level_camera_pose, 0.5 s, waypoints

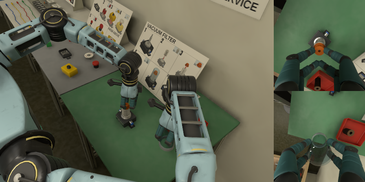R 122 579 374, 0 100 0, 57 0 82, 39, tips 18 -27 131, 19 28 131, -19 27 131, -19 -27 130. L -14 652 570, 0 100 -1, 22 1 97, 17, tips 19 16 131, 19 -17 131, -19 -6 127, -19 4 127. Base. Camera 762, 2 71 71, 100 -2 0
R530645343500600500557500582039t500500500i500500500m500500500r500500500 L496663392500600499522501597017t500500500i500500500m500500500r500500500 B500500500

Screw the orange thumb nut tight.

R530645343500600500557500582024t500508499i501487497m501489498r501512497 L492663389499600500600501510002t500482492i500526487m500513493r500487493
